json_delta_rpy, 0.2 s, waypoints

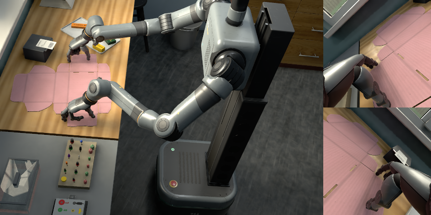R 703 -274 778, -7 -1 -100, 99 11 -7, 52, tips 17 1 123, 28 95 124, 6 44 75, -13 40 67. L 643 116 779, -7 -1 -100, -99 -11 7, 96, tips 17 13 122, 29 -106 123, 6 -109 123, -12 -32 90. Base. Camera 412 1206 2095, -8 -67 -74, -99 -1 11

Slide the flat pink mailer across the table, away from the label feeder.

{"right": {"position": {"x": -30.8, "y": 10.1, "z": -3.2}, "rotation": {"roll": -0.2, "pitch": 0.7, "yaw": -1.0}, "grip": 0.52, "thumb": {"thumb_x": 0.0, "thumb_y": -0.1, "thumb_z": 0.0}, "index": {"index_x": 0.0, "index_y": -5.0, "index_z": 1.0}, "middle": {"middle_x": 0.0, "middle_y": 0.0, "middle_z": -0.1}, "ring": {"ring_x": 0.1, "ring_y": 0.1, "ring_z": 0.3}}, "left": {"position": {"x": -35.7, "y": 9.2, "z": -2.2}, "rotation": {"roll": -0.2, "pitch": 0.7, "yaw": -2.0}, "thumb": {"thumb_x": 0.0, "thumb_y": -0.3, "thumb_z": 0.1}, "index": {"index_x": 0.0, "index_y": 0.2, "index_z": 0.1}, "middle": {"middle_x": 0.0, "middle_y": 7.1, "middle_z": 3.4}, "ring": {"ring_x": 0.1, "ring_y": 0.1, "ring_z": -0.1}}, "base": {"forward": -0.1, "left": 0.0, "turn_left": 0.0}}
